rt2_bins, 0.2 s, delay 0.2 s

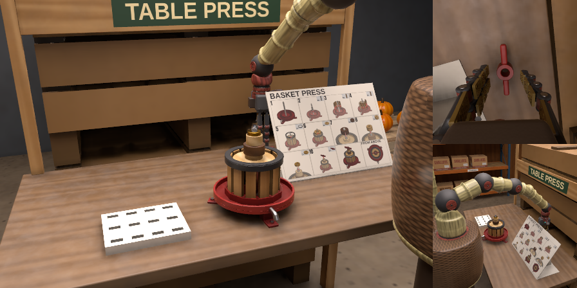R 800 132 56, 0 0 -100, 97 -26 0, 56. Base. Camera -473 778 526, 89 -33 -32, -35 -94 -2

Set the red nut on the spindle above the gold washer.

0 128 128 122 126 128 130 219 128 128 128
